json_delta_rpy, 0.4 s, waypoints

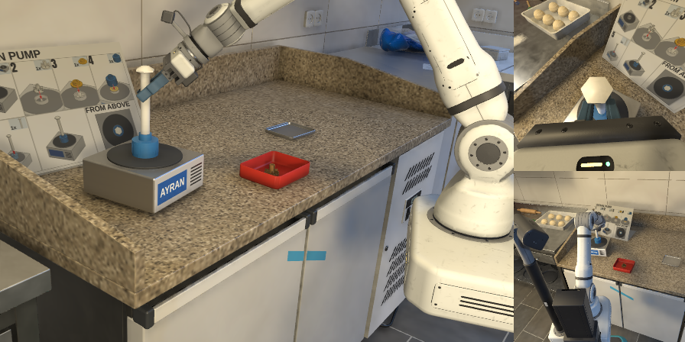R 751 -2 226, 67 29 -68, 40 -92 0, 19. Camera 226 1089 535, 22 -90 -36, -96 -27 7

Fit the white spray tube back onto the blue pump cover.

{"arm": {"position": {"x": -0.7, "y": -0.2, "z": 2.3}, "rotation": {"roll": 0.0, "pitch": 0.6, "yaw": 0.1}, "grip": 0.00}}
